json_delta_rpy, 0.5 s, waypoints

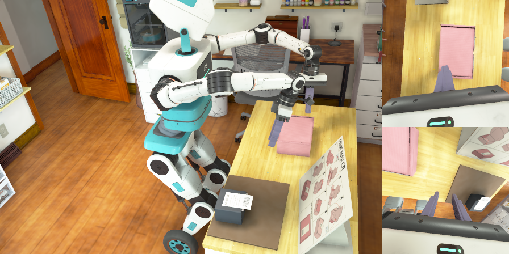R 472 -204 939, -26 -23 -94, 15 -97 20, 42. L 587 89 908, 2 -29 -96, -98 -19 4, 0. Base. Camera 641 -1372 1846, -33 75 -57, 94 33 -11

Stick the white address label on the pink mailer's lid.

{"right": {"position": {"x": 0.0, "y": -98.5, "z": -5.0}, "rotation": {"roll": -15.2, "pitch": -4.5, "yaw": -32.3}}, "left": {"position": {"x": -5.0, "y": -6.9, "z": -2.8}, "rotation": {"roll": 3.5, "pitch": -2.5, "yaw": -10.9}}, "base": {"forward": -0.1, "left": 0.0, "turn_left": 0.0}}
